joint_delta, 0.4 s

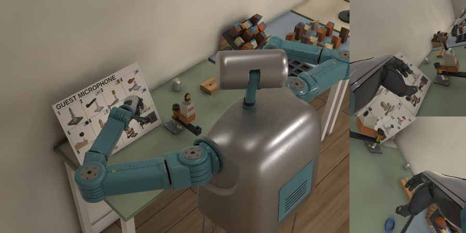R joints 112 101 -108 120 81 -50 -1, 420 -435 159, 3 -8 -100, 93 37 0, 60, tips 15 10 125, 24 84 126, 6 84 125. L joints 88 58 -83 119 71 -31 34, 507 98 223, 9 -45 -89, -75 56 -36, 37, tips 15 -20 125, 24 -73 125, 6 -73 125. Torso joints 268. Base. Camera -507 873 1379, 53 -50 -68, -69 -72 0

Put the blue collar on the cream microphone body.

R491487398286764572116501t500500500i500500500m500500500 L502501501501501498501499t500500500i500501500m500500500 T498
